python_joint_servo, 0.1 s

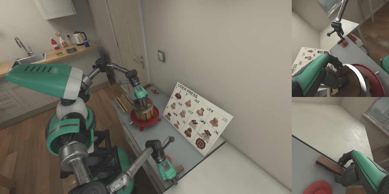R joints 114 78 -123 115 -129 87 -56, 458 -437 28, 8 2 -100, 18 -98 0, 31, tips 15 24 124, 23 70 125, 6 69 125, -10 40 66, -21 39 59. L joints 115 41 -97 106 114 -54 -20, 456 -2 195, 2 -1 -100, -16 99 -1, 22, tips 13 -28 124, 23 -65 125, 6 -65 126, -10 -43 56, -22 -42 51. Torso joints 221. Base. Camera 318 -680 831, 20 74 -64, 93 -35 -11
right.servo_j([1.991, 1.362, -2.146, 2.001, -2.259, 1.523, -0.982])
right.gripper.move(0.031)
right.move_thumb(0.015, 0.024, 0.124)
right.move_index(0.023, 0.070, 0.125)
right.move_middle(0.006, 0.069, 0.125)
right.move_ring(-0.010, 0.040, 0.066)
right.move_little(-0.021, 0.039, 0.059)
left.servo_j([2.007, 0.712, -1.688, 1.857, 1.985, -0.948, -0.344])
left.gripper.move(0.022)
left.move_thumb(0.013, -0.028, 0.124)
left.move_index(0.023, -0.065, 0.125)
left.move_middle(0.006, -0.065, 0.126)
left.move_ring(-0.010, -0.043, 0.056)
left.move_little(-0.022, -0.042, 0.051)
torso.move(0.221)
base.move(0.000, 0.000, 0.000)

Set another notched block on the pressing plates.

right.servo_j([1.988, 1.359, -2.159, 1.997, -2.266, 1.511, -0.972])
right.gripper.move(0.016)
right.move_thumb(0.015, 0.033, 0.124)
right.move_index(0.023, 0.061, 0.125)
right.move_middle(0.006, 0.064, 0.125)
right.move_ring(-0.010, 0.040, 0.067)
left.servo_j([2.007, 0.710, -1.686, 1.854, 1.987, -0.950, -0.345])
left.gripper.move(0.023)
left.move_thumb(0.013, -0.029, 0.124)
left.move_index(0.023, -0.066, 0.125)
left.move_middle(0.006, -0.066, 0.125)
left.move_ring(-0.011, -0.043, 0.055)
left.move_little(-0.021, -0.041, 0.051)
